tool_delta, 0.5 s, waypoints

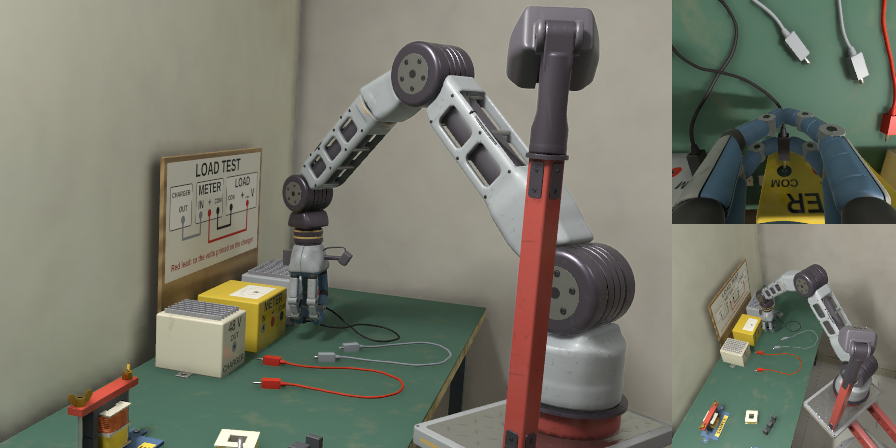R -29 440 1577, 6 100 -3, -30 -1 -95, 0, tips 19 -4 146, 18 5 147, -18 11 145, -18 -12 146. Base. Camera 492, 1 16 99, 100 -6 0

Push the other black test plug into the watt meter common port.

R482501498500504500501t500532477i500454461m500457469r500544468 B500500500
